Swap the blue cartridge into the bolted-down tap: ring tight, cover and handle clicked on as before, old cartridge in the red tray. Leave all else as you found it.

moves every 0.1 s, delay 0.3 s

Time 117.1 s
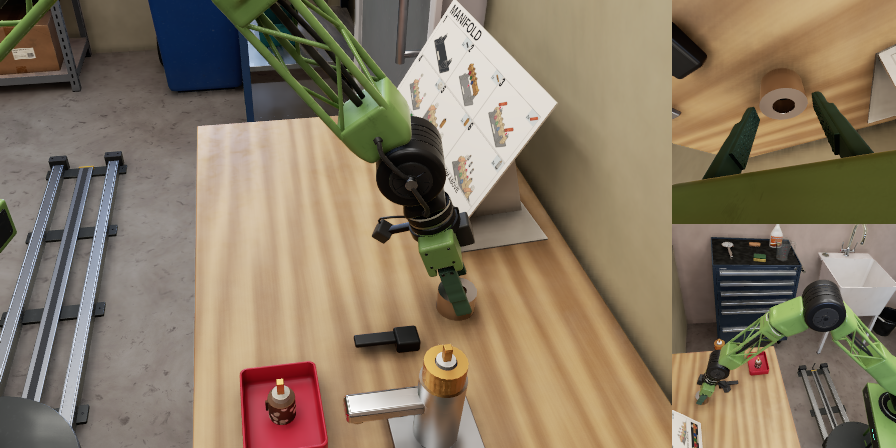C540 R548680425537593498508500600070e443539432

R500504500
hold
hold
R500500500500500500460
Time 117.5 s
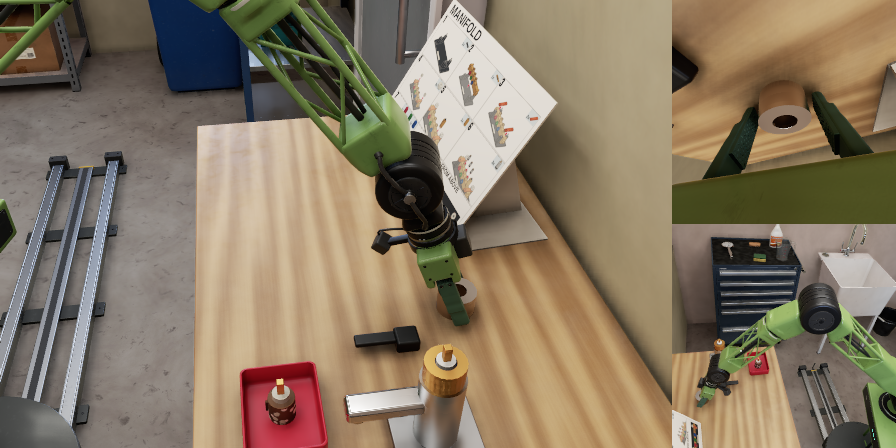C540 R549685425537593498508500600070e446542432

R500500500500500500460
R500500500500500500460
R500500500500500500460
R500500500500500500490
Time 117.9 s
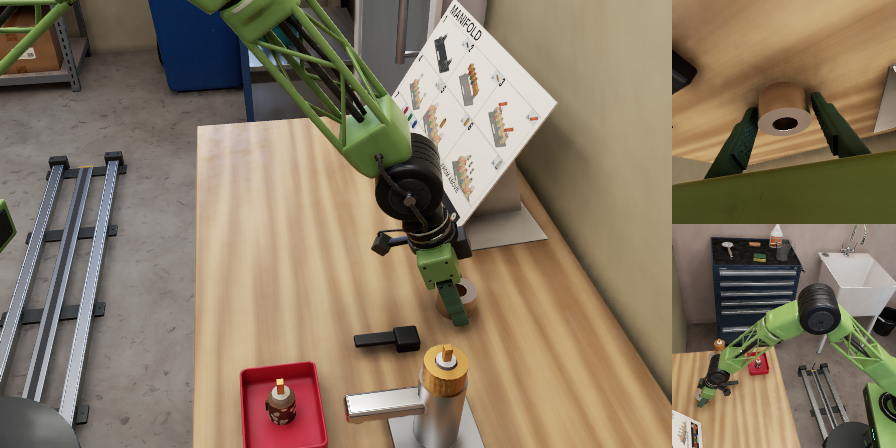C540 R549685425537593498508500600063e446542432

R500500500500500500490
R500500500500500500490
R500494500
R500484499
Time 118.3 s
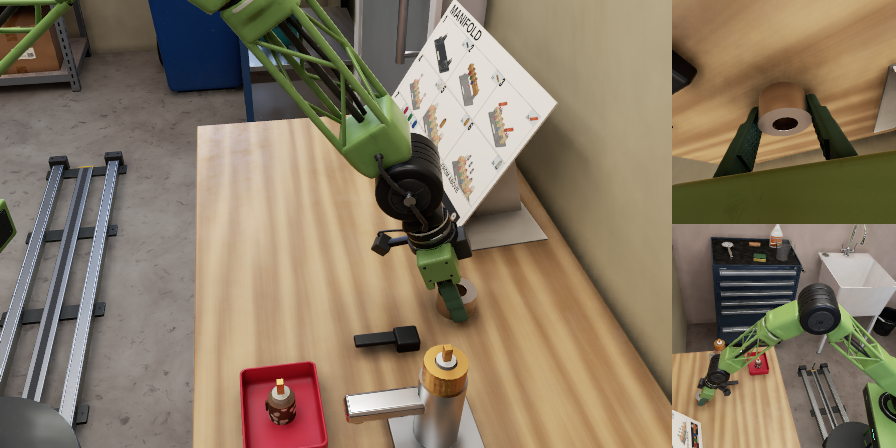C540 R549685425537593498508500600055e446542432

R498471494500501500500
R496461486500502500500
R494457477500504500500
R493457469500505500500
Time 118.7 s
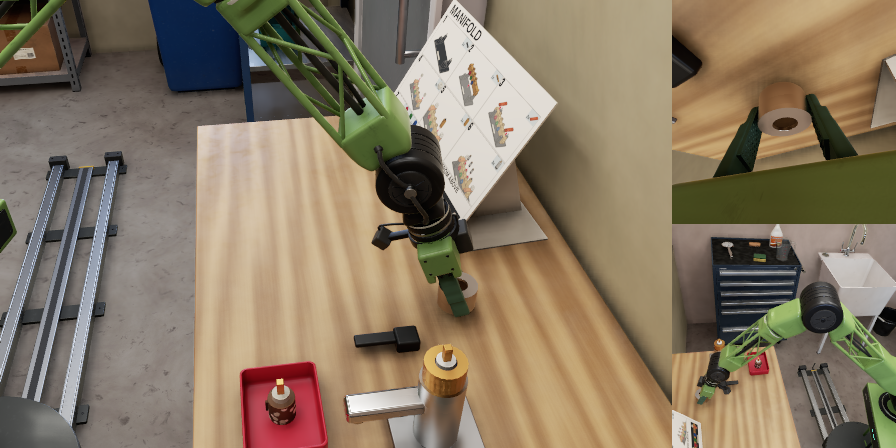C540 R548681425537593497508500600055e445541432

R491460463500505501500
R490462461500506501500
R489465459500506500500
R489467457500506500500
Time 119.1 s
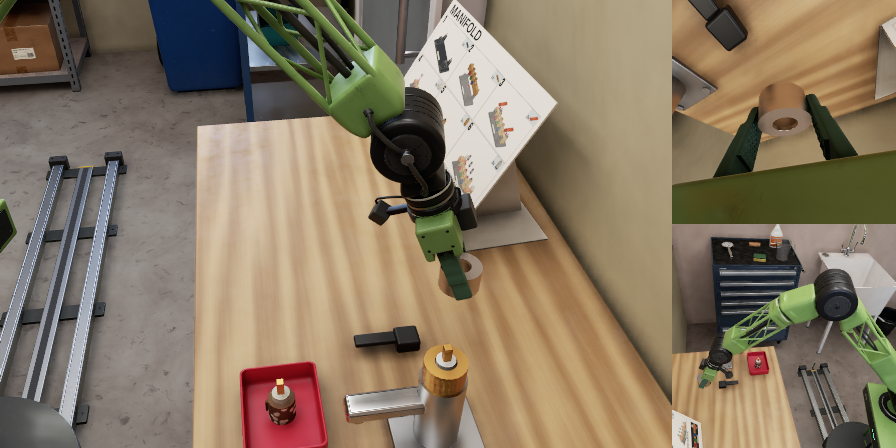C540 R546663414537593495514500599055e435531428

R489469455500506500500
R489472454500506500500
R488475453500506500500
R487480451500505500500
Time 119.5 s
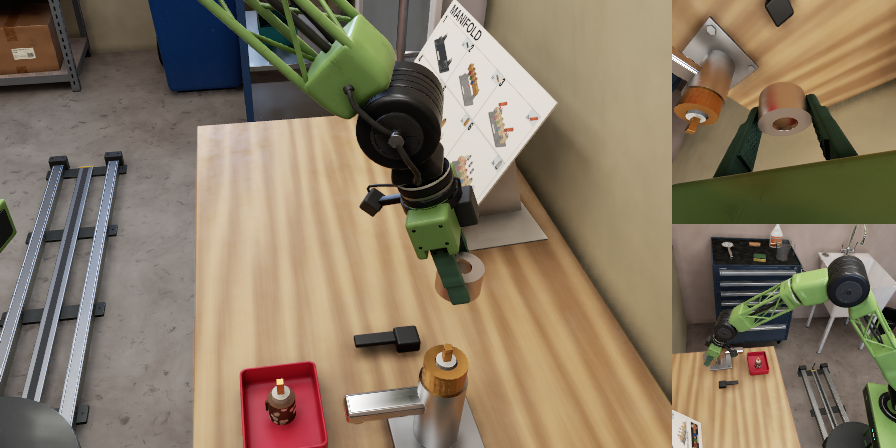C540 R540647396536593493522499597055e425524420

R489494458499504500500
R493510470
R497520485
R499522494500501500500
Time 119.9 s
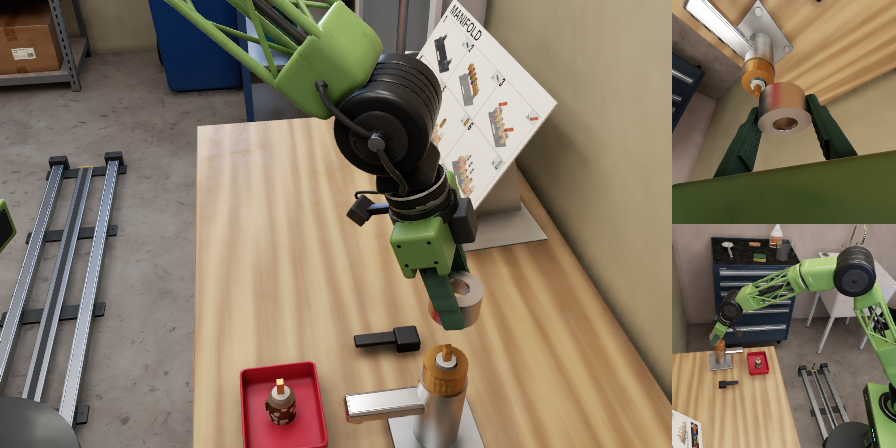C540 R535638375536593490530499595055e418519411

R499517499
R500513500
R500507500
hold
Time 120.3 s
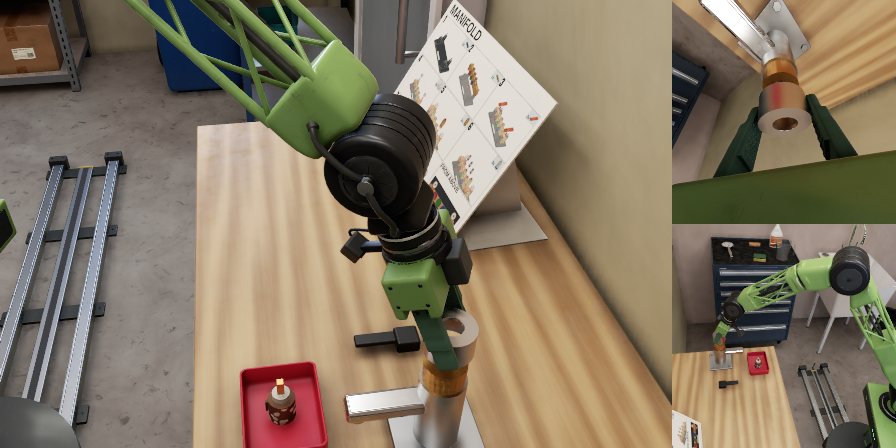C540 R533646369535593489532499595055e420522407

hold
hold
R500501500
R500503501
R500504501
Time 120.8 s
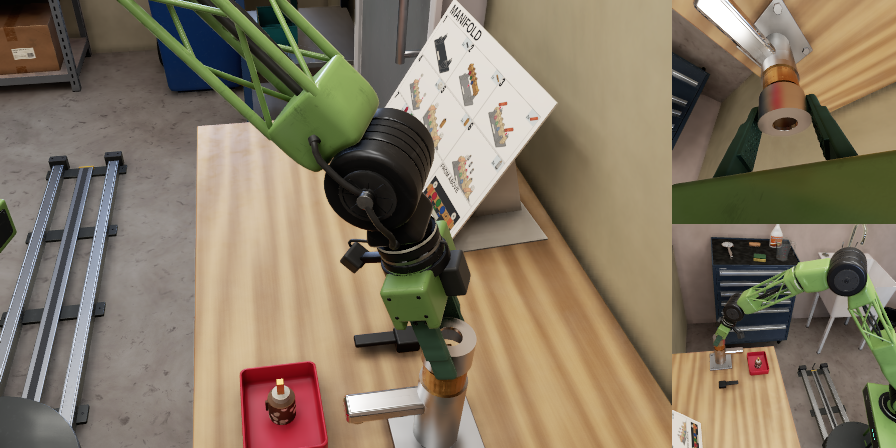C540 R533648369535593489532499595055e421523406

R500505500
R500505500
R500506500
R500506500
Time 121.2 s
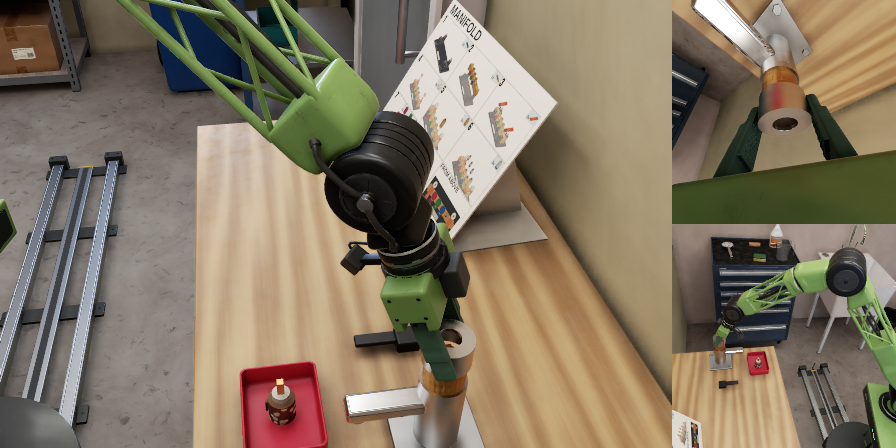C540 R533650370535593489532499595055e421523406

R500506500
R500506500
R500506500
R500506500
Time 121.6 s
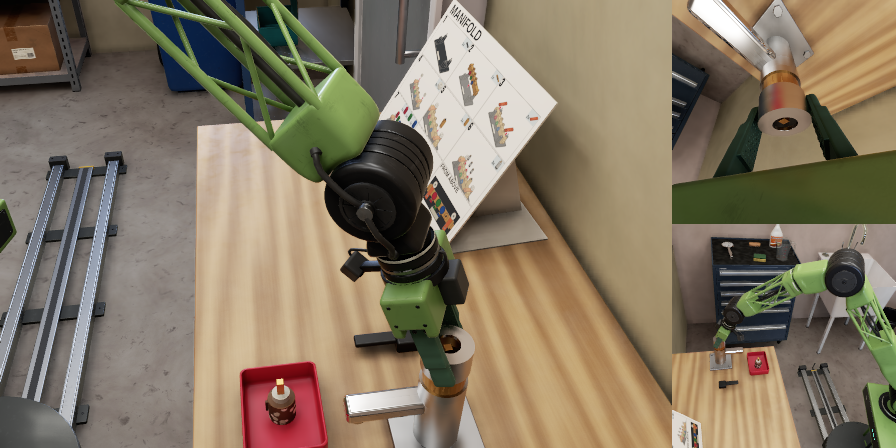C540 R533652369535593489532499595055e423524406

R500506500
R500506500
R500505500
R500505500
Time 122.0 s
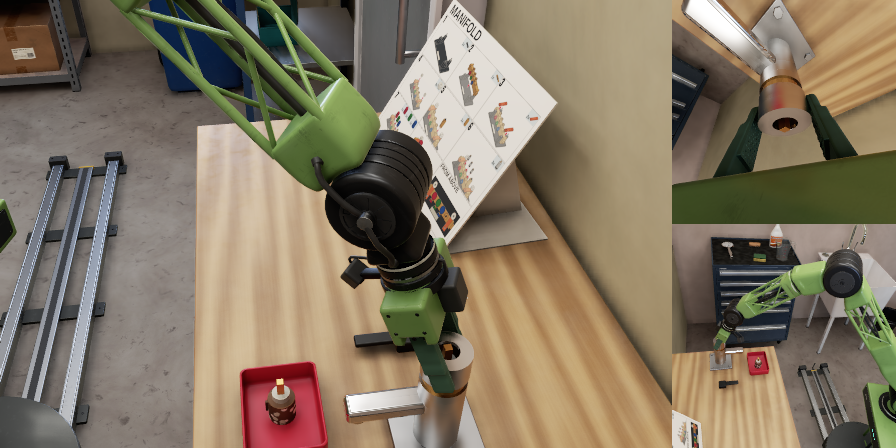C540 R533655369535593489532499595055e424525405

R500504500
R500503500
R500503500
R500505500
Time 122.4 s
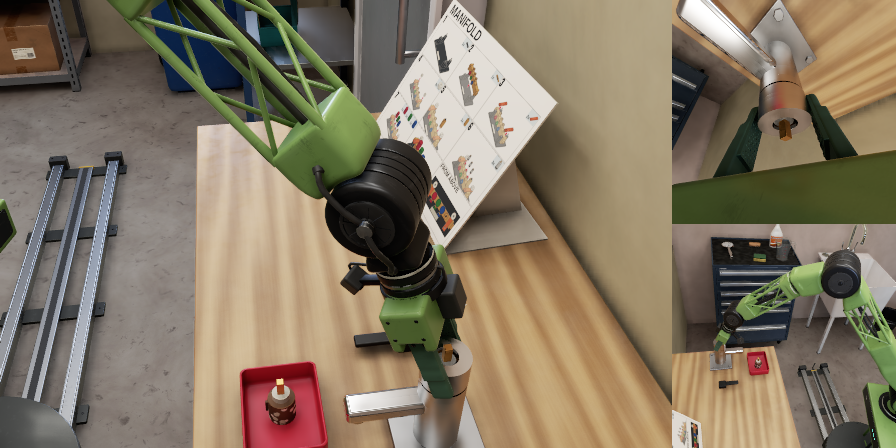C540 R533657369535593489532499595055e425526405

R501507500
R501508500
hold
hold
R501510500
R501512500
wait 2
R501514500
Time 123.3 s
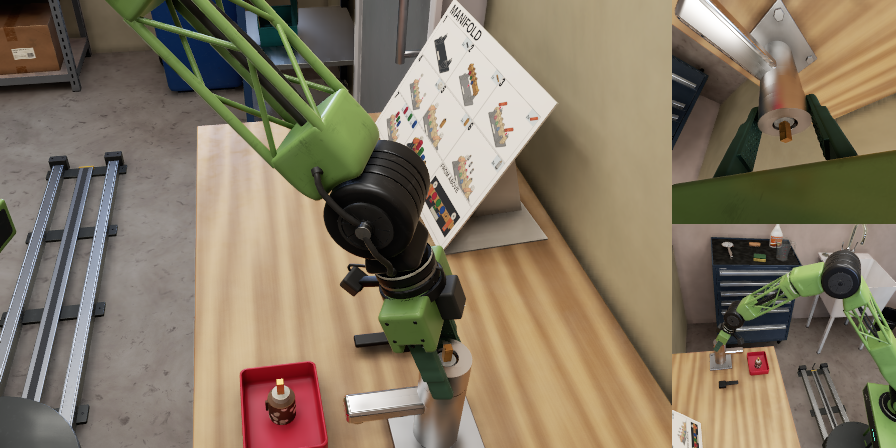C540 R533657369536593488532500595055e425527405

R501515500
R502517500
R502517500
hold
hold
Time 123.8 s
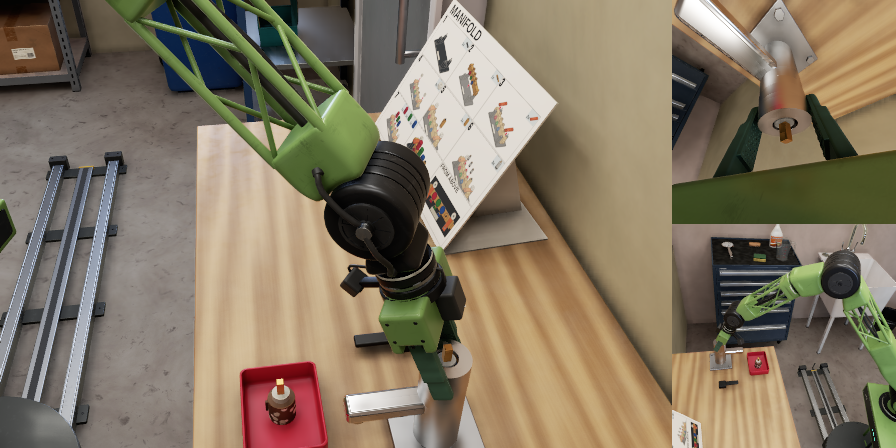C540 R533657369536593488532500595055e425527405

R501509500
R500502501
R500500501
hold
hold
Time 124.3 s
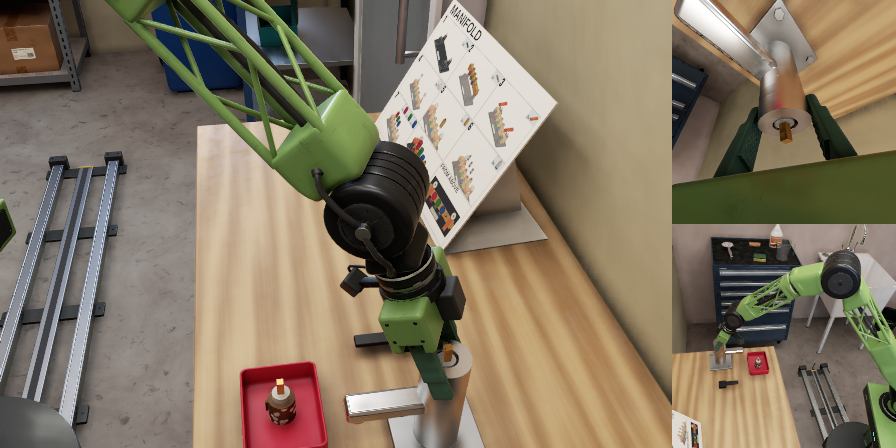C540 R533657369536593488532500595055e425527405

R500500500500499500512
hold
hold
hold
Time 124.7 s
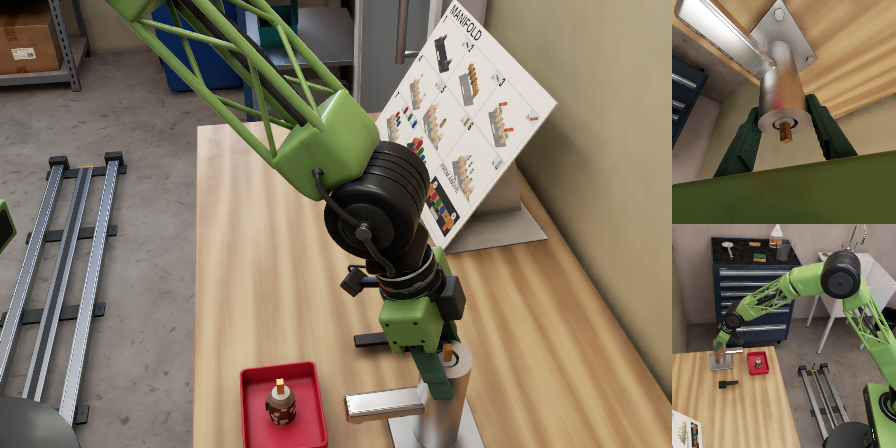C540 R533657369536593488532500595056e425527405

R500495500
R500485500
R499471501
R499458502
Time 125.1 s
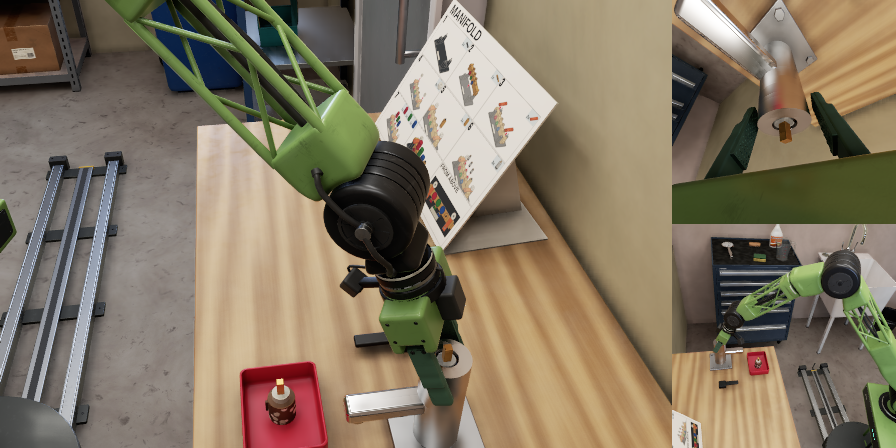C540 R533657369536593489531500595067e425526405

R497462514500498501500
R495480535500494501500
R493503550500490501500
R492517553500488501500
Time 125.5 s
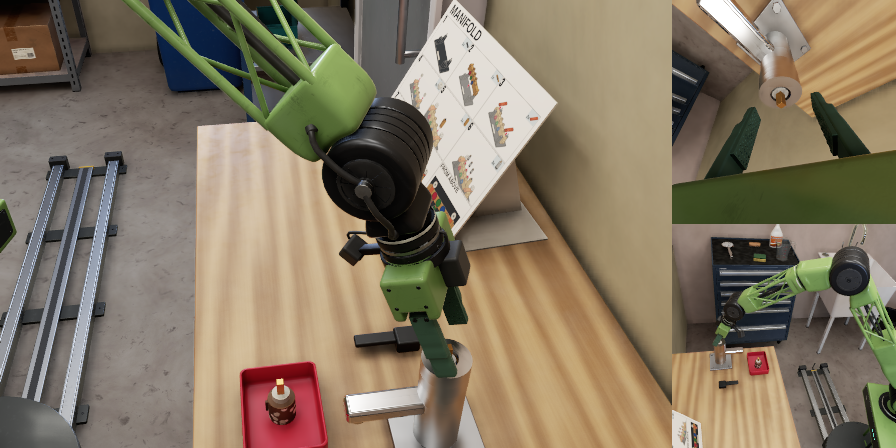C540 R533643370536593489531500595067e420522407

R492529548500486502500
R493537543500485501500
R494543536501486501500
R495545528501487500500
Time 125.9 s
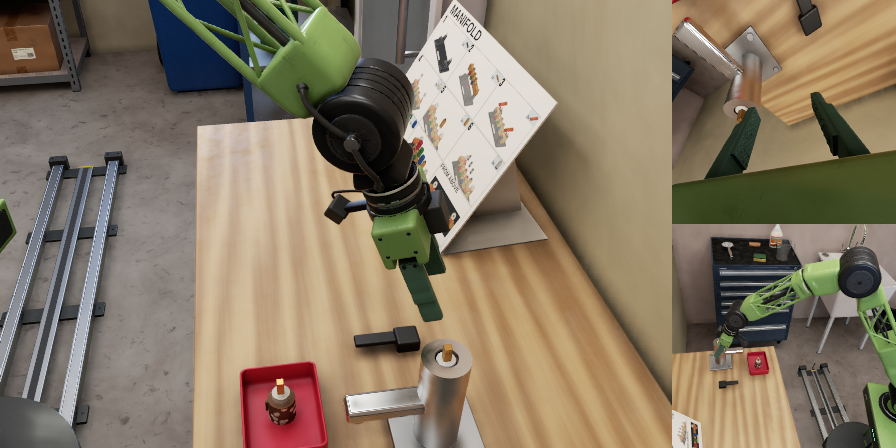C540 R530645391536593494516500599067e417518416

R497544519501489500500
R498537511500493500500
R499527505500495500500
R499521503
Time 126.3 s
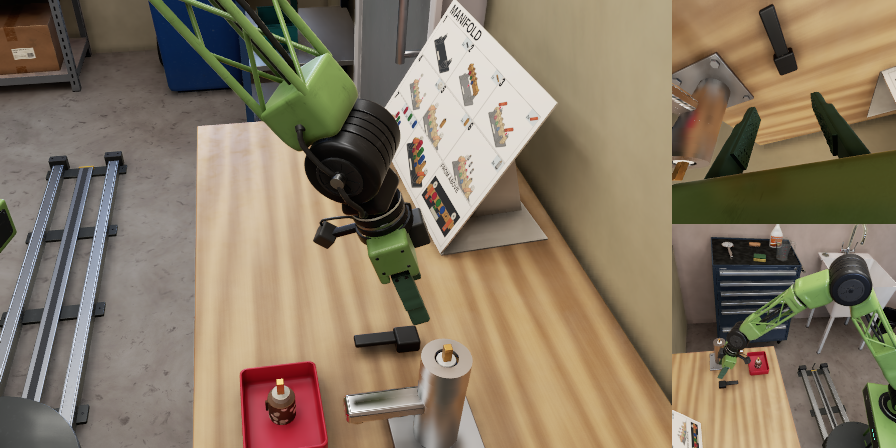C540 R528664405535593502495500600067e424522420

R500514500500498500500
R500510500
R500506500
hold
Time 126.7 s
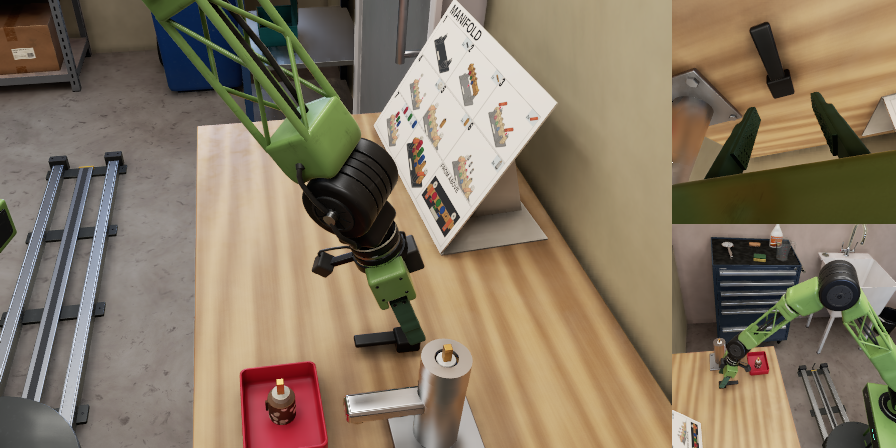C540 R528675408535593504489500599067e431528419

R500500500
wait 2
R500509500500500500479
R500518500500499500500
R501520500
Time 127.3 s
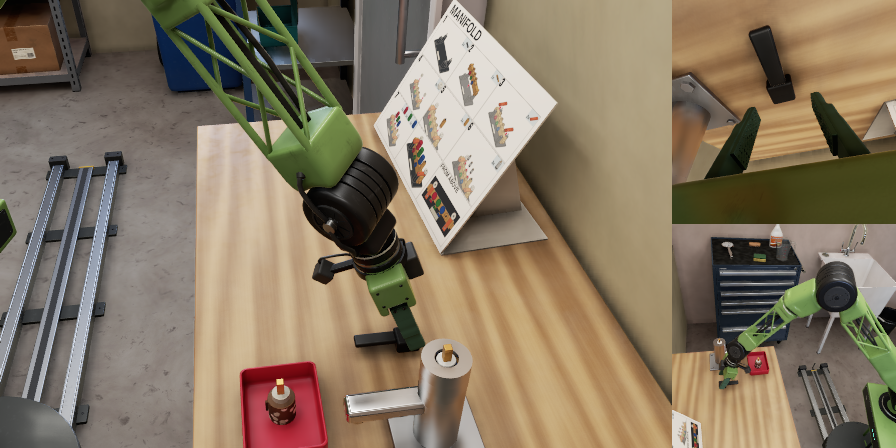C540 R528677408535594504488500599067e432530419

R500515500
R499511500
R500508500
hold
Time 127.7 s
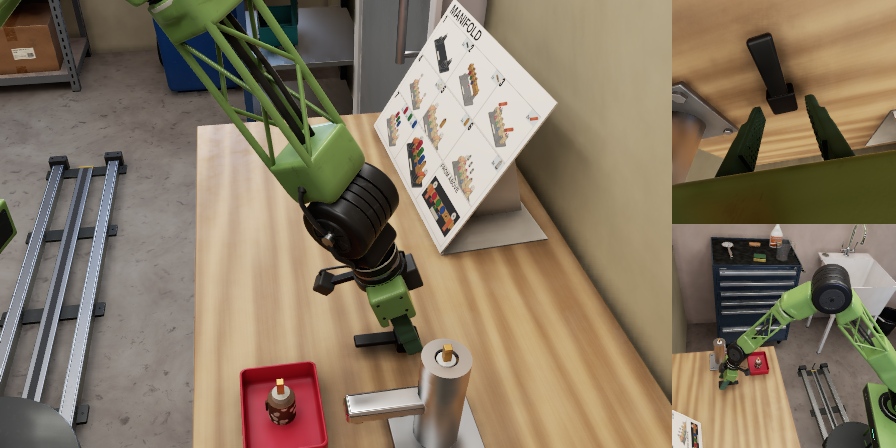C540 R528683407535594504487500599046e435533418

hold
hold
R500501500500500500460
R500501500500500500460
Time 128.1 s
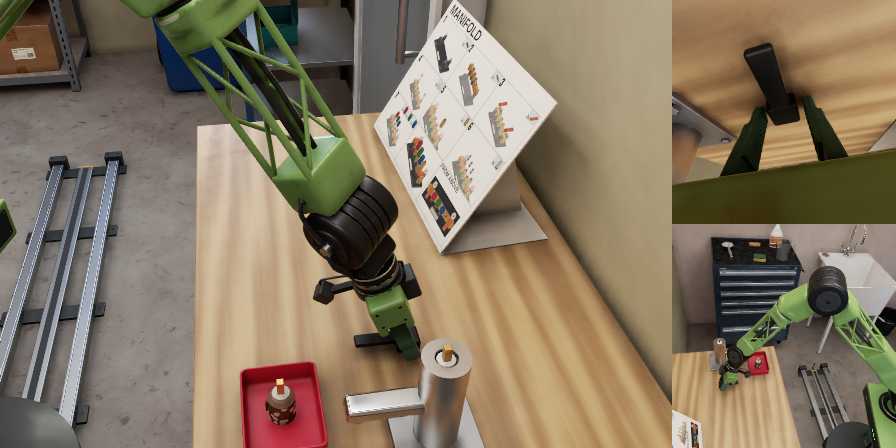C540 R528687408535593504487500599046e437535418

R500500500500500500460
R500500500500500500462
R500500500
hold
R500498500
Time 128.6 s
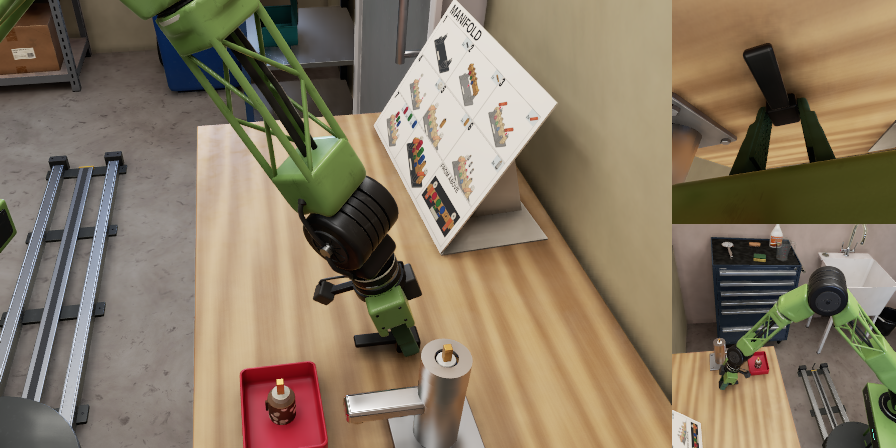C540 R528687408535593504487500599034e437535418

R500491500
R500481500
R500468497
R501459492
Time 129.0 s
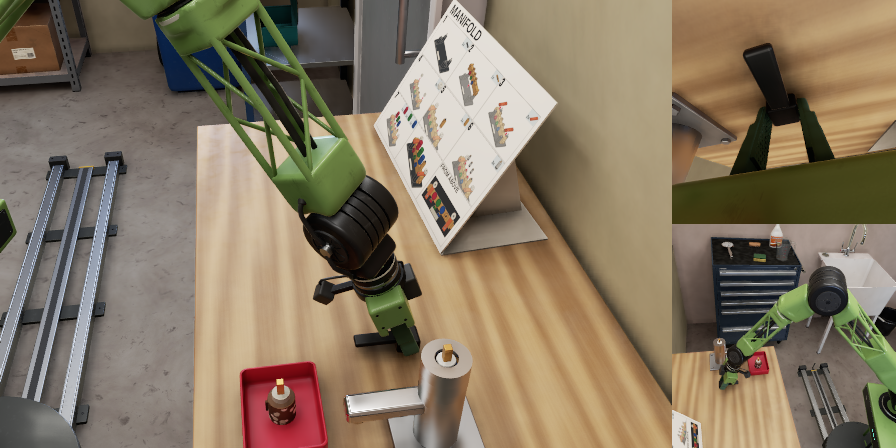C540 R528686408535593504487500599033e437535418

R502454486
R503453481
R504456476
R505458471
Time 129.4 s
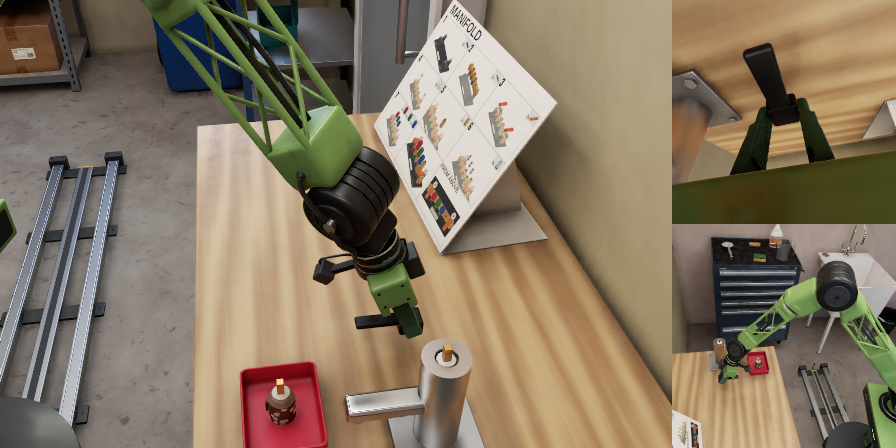C540 R528674406535593504487500599033e430528418

R506461468
R505463465
R506468462
R506473461
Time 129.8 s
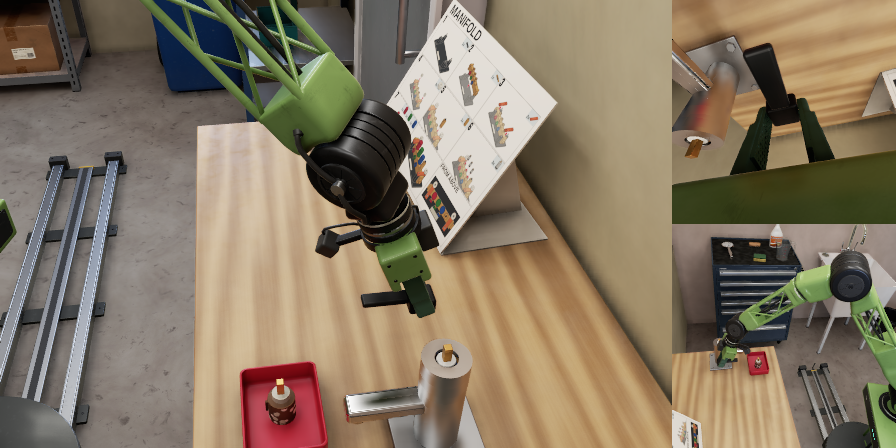C540 R530655396535594505487500599033e421521415

R506482464
R505493469
R504505480
R502512490
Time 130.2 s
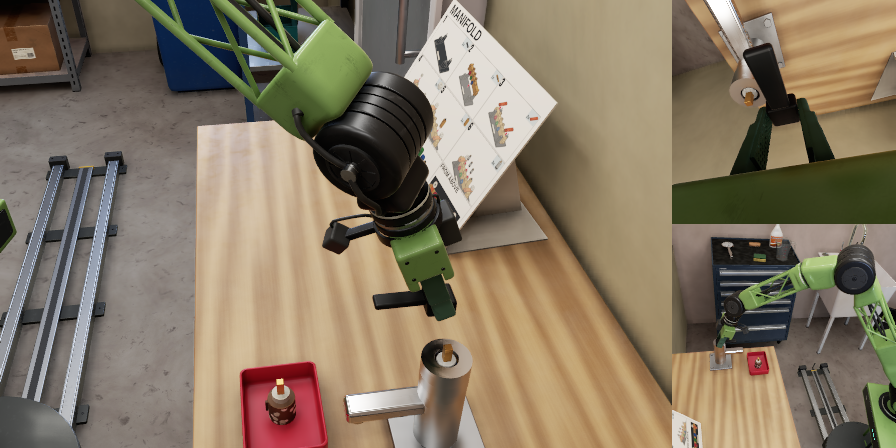C540 R532640380535594505487500599033e417519408

R501512497
R500510499
hold
hold
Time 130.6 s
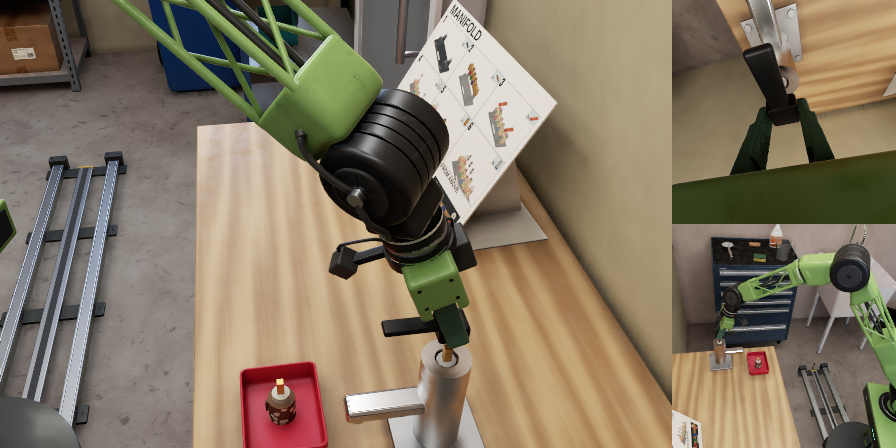C540 R533641370535593505487500599033e418522402

R500500501
hold
hold
hold
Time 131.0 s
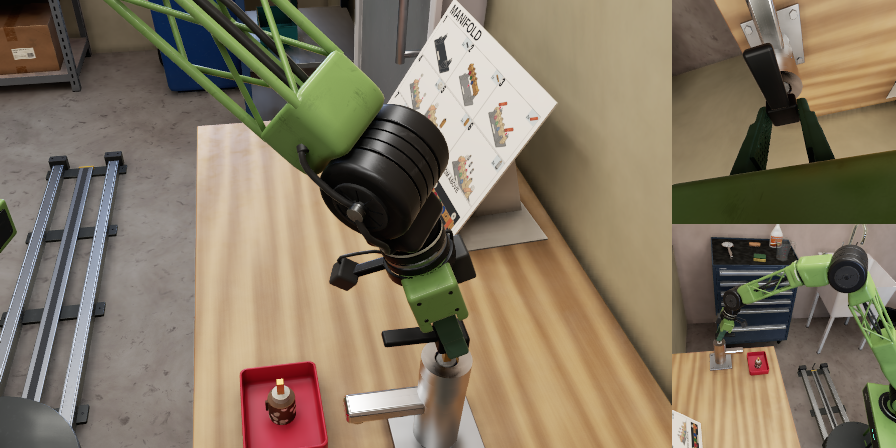C540 R533643370535593505487500599033e419523402

hold
R500502500500499500500
R499504499
R500505499
R500505500
R500506500
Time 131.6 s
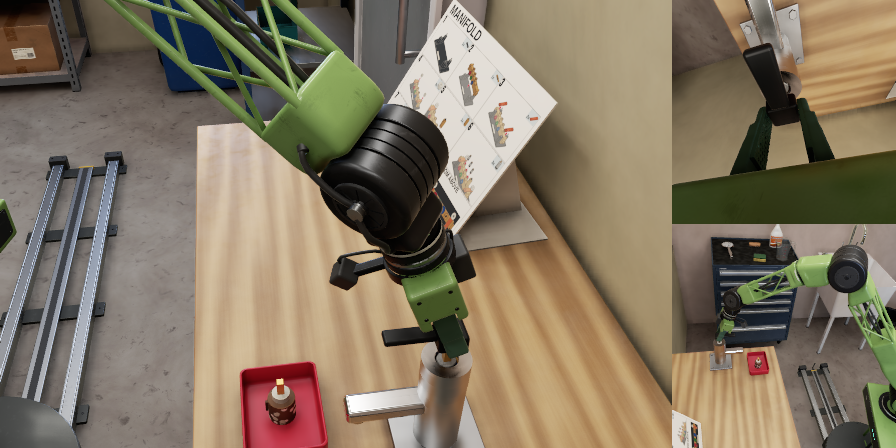C540 R533644370535593505487500599033e419523402

R499506500
R500506500
R500506500
R500506500
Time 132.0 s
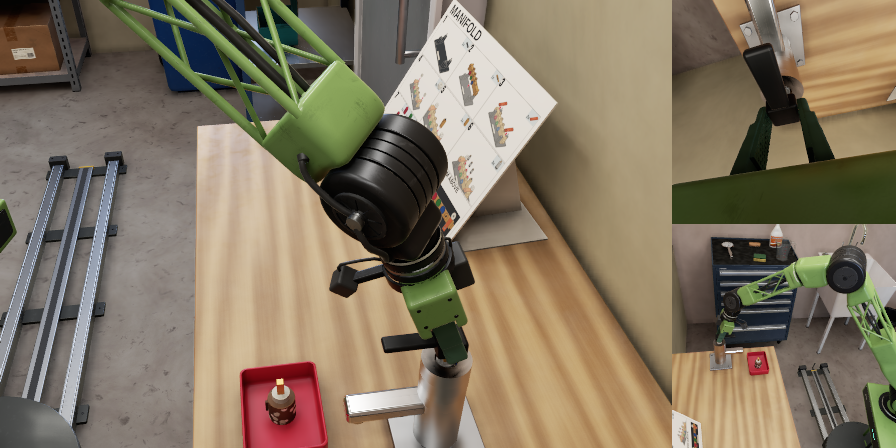C540 R533646370535593505486500599033e420524401

R500504500
R500503500
R500503500
R500505500
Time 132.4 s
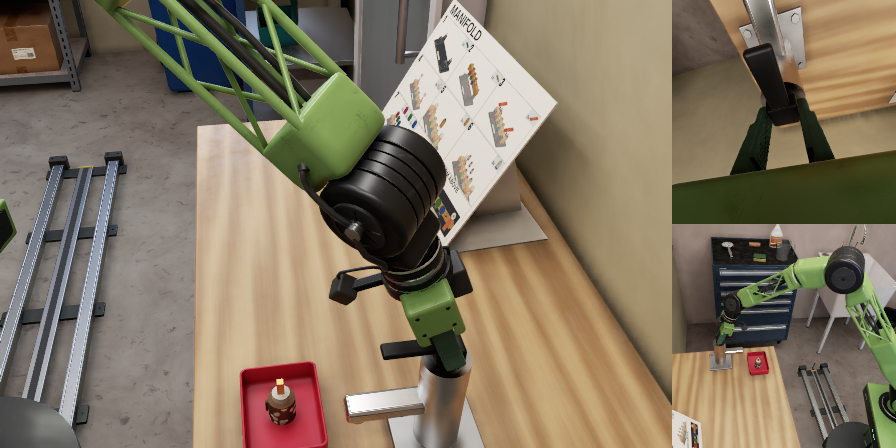C540 R533648370535593505486500599033e421525401

R500507500
R501509500
R501510500
R501511500
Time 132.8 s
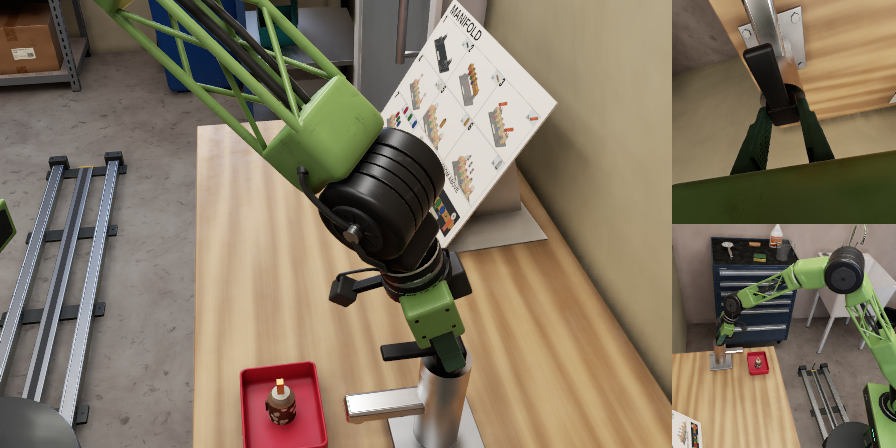C540 R533649370536593505486500599033e421525401

hold
hold
R500505500
R499501500
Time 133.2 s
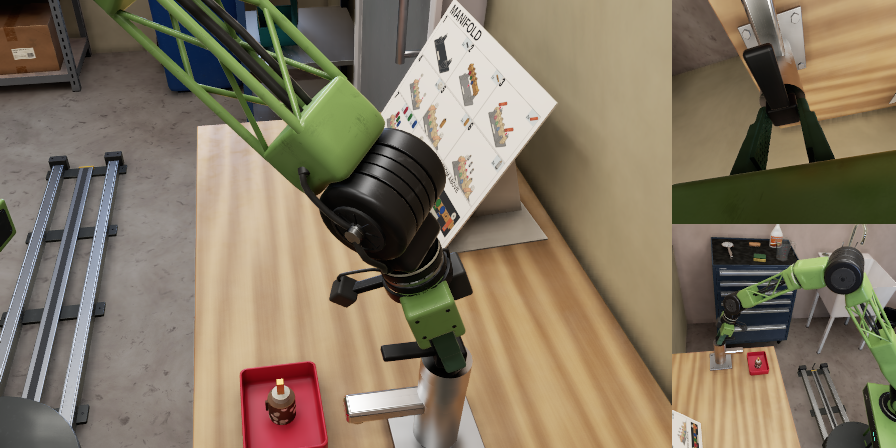C540 R533649370535593505486500599033e422525401

R499500500
hold
hold
R500500500
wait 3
R500500500500500500514
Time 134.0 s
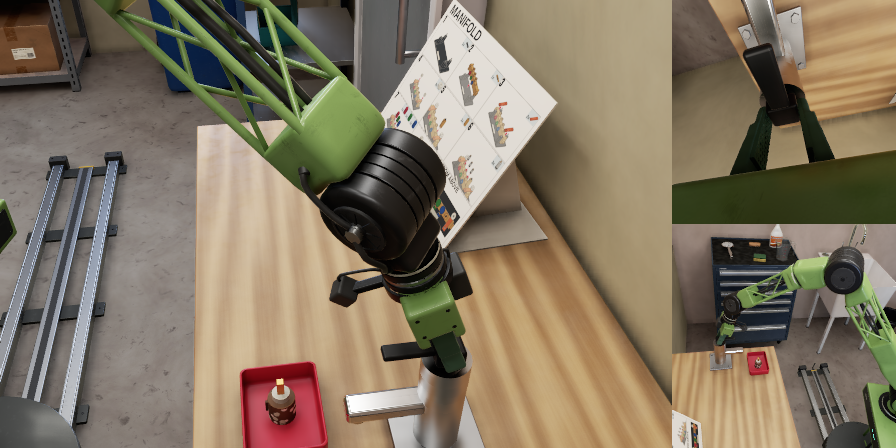C540 R533649370535593505486500599033e421525401

hold
hold
hold
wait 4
R500496500
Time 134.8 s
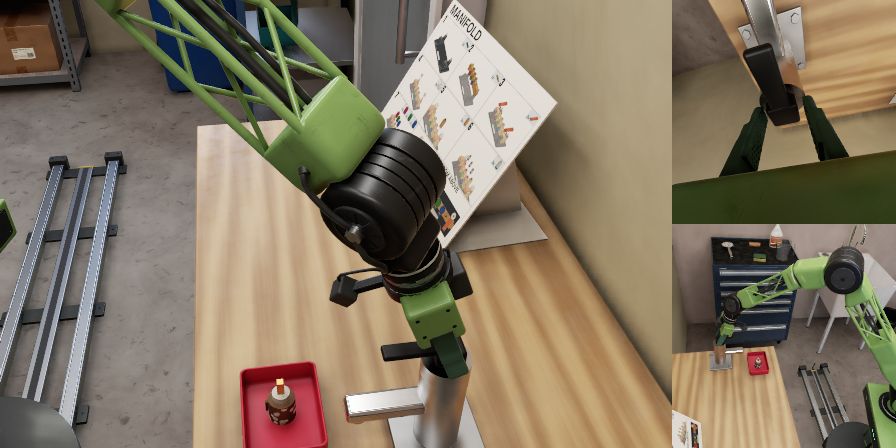C540 R533649370535593505486500599047e421525401

R499487500
R497475499
R493462498
R486455498
R478457497
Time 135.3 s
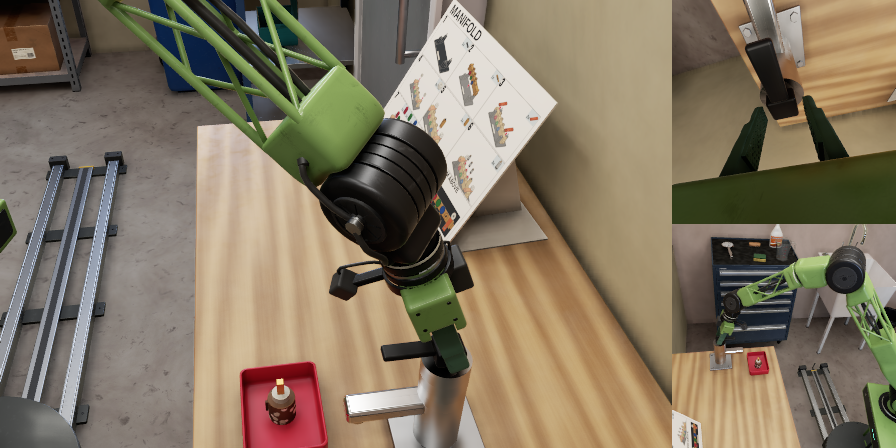C540 R533645370535593505486500599047e420524401

R476465496
R479475496
R485485498
R493494499
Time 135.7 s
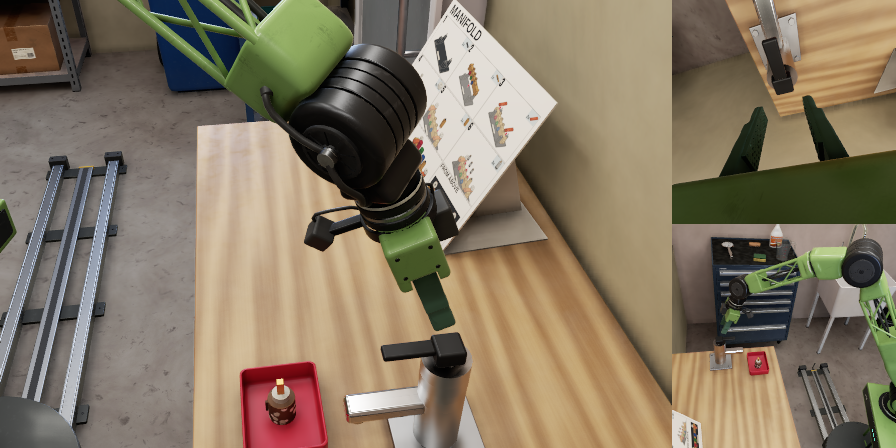C540 R526627369536593505486500599047e410516404

hold
hold
hold
hold
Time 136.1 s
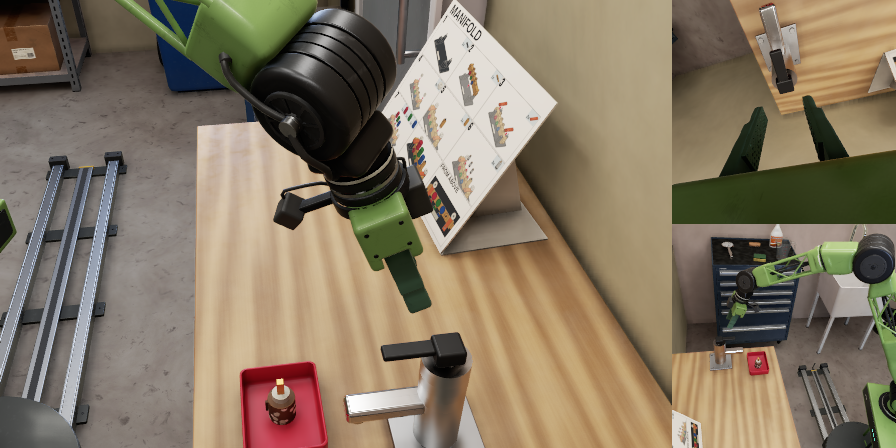C540 R521622368535593505486500599047e403511405

R500500500
hold
hold
hold
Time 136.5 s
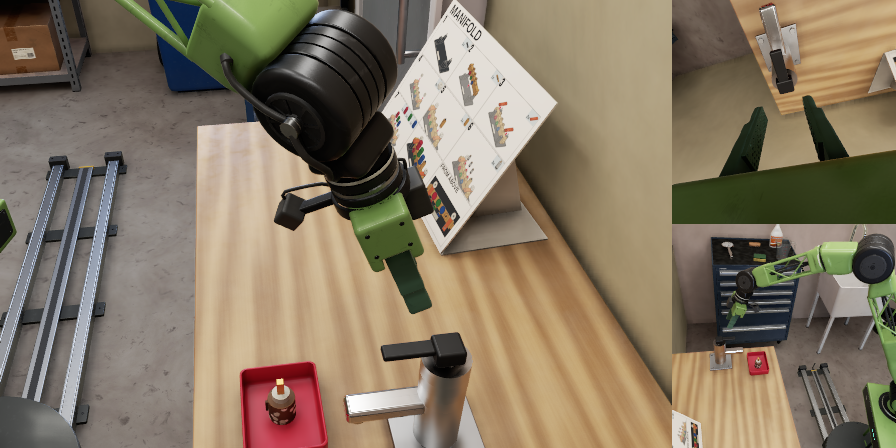C540 R521622368535593505486500599047e403511405

hold
hold
hold
hold
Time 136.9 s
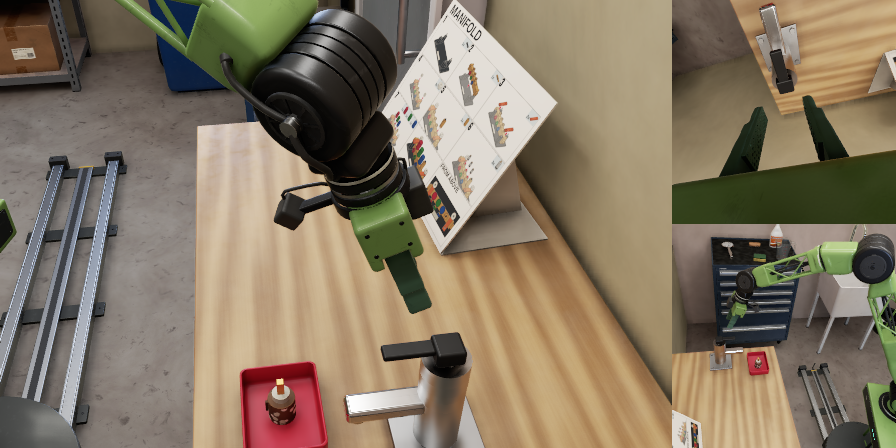C540 R521622368535593505486500599047e403511405

done
